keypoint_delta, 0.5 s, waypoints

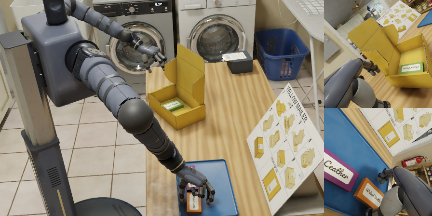R 46 1057 1030, -2 95 -31, 100 0 -6, 71, tips 15 4 124, 24 89 125, 7 90 126, -10 40 66, -21 39 59. L -86 940 1789, 32 93 -17, -83 36 42, 73, tips 15 -3 124, 24 -90 126, 6 -91 125, -10 -40 66, -21 -39 60. Base. Camera 1084, -4 55 84, 100 7 0

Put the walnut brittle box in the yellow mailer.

R500508500504499500495499500t500502500i500497500m500498500r500500500l500501499 L500500500504499498496502502t500500500i500499500m500500500r500500499l501500499 B500500500
